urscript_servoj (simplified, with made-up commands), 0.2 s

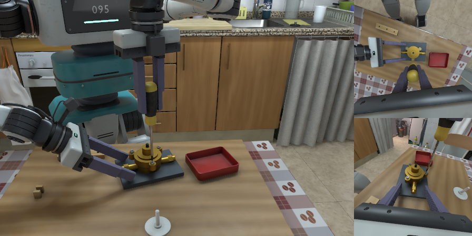R joints 70 56 -100 111 -68 25 -54, 415 -54 43, 13 79 -60, 99 -16 0, 76. L joints 97 10 -81 81 95 -101 -106, 465 -1 219, 0 0 -100, -3 100 0, 28. Torso joints 312. Base. Camera 1007 -244 484, -77 45 -45, 50 87 0
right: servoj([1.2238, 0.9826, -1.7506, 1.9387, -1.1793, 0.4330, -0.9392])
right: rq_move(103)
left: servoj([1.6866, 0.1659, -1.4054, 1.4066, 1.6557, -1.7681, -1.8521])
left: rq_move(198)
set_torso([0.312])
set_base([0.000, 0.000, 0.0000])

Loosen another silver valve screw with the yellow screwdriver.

right: servoj([1.2306, 0.9764, -1.7676, 1.9336, -1.2006, 0.4360, -0.9218])
left: servoj([1.6891, 0.1607, -1.4055, 1.3967, 1.6577, -1.7692, -2.3622])
left: rq_move(255)
set_torso([0.310])
set_base([0.000, 0.000, -0.0001])
